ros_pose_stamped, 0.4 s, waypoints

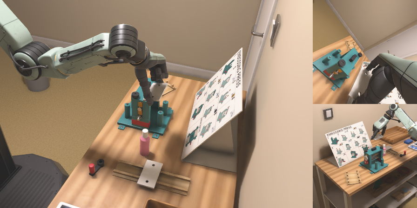R 715 94 222, 32 3 -95, -1 100 2, 69, tips 20 -3 149, 19 116 151, 8 54 76, -14 52 67. Camera 938 -666 774, -22 76 -61, 95 31 5
pose: {position: {x: 0.7153, y: 0.0944, z: 0.2223}, orientation: {x: -0.005, y: 0.986, z: 0.012, w: 0.164}}
gripper: {position: 0.0688}
thumb: {thumb_x: 0.0200, thumb_y: -0.0028, thumb_z: 0.1492}
index: {index_x: 0.0195, index_y: 0.1164, index_z: 0.1509}
middle: {middle_x: 0.0078, middle_y: 0.0537, middle_z: 0.0757}
ring: {ring_x: -0.0142, ring_y: 0.0515, ring_z: 0.0671}

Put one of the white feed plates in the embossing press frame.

pose: {position: {x: 0.7315, y: 0.1838, z: 0.1438}, orientation: {x: -0.004, y: 0.998, z: 0.004, w: 0.062}}
gripper: {position: 0.0533}
thumb: {thumb_x: 0.0200, thumb_y: 0.0060, thumb_z: 0.1503}
index: {index_x: 0.0198, index_y: 0.1081, index_z: 0.1520}
middle: {middle_x: 0.0078, middle_y: 0.0530, middle_z: 0.0763}
ring: {ring_x: -0.0142, ring_y: 0.0516, ring_z: 0.0670}
